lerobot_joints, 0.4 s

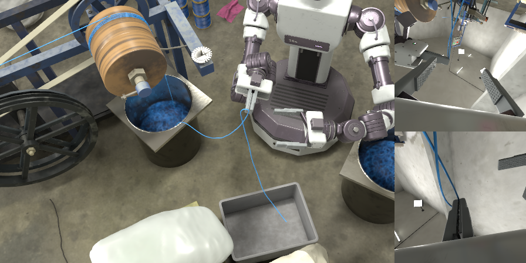R joints 57 -2 -27 118 40 -72 -30, 658 -72 1019, 98 15 16, -12 98 -19, 1. L joints 65 27 -26 87 -47 14 69, 652 24 968, 34 -92 18, 94 34 -3, 104. Torso joints 383. Camera 1319 151 2149, -42 -27 -87, -36 93 -11
{"right_j1.pos": 56.8, "right_j2.pos": -2.5, "right_j3.pos": -27.3, "right_j4.pos": 117.6, "right_j5.pos": 40.1, "right_j6.pos": -71.6, "right_j7.pos": -29.5, "right_grip.pos": 1, "left_j1.pos": 65.4, "left_j2.pos": 27.4, "left_j3.pos": -25.5, "left_j4.pos": 87.5, "left_j5.pos": -46.6, "left_j6.pos": 14.5, "left_j7.pos": 69.4, "left_grip.pos": 100, "t1.pos": 382.9}

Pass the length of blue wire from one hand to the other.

{"right_j1.pos": 64.8, "right_j2.pos": -10.3, "right_j3.pos": -20.3, "right_j4.pos": 110.3, "right_j5.pos": 27.5, "right_j6.pos": -73.9, "right_j7.pos": -28.1, "right_grip.pos": 0, "left_j1.pos": 70.7, "left_j2.pos": 27.7, "left_j3.pos": -26.1, "left_j4.pos": 81.2, "left_j5.pos": -49.1, "left_j6.pos": 20.6, "left_j7.pos": 68.4, "left_grip.pos": 100, "t1.pos": 382.8}
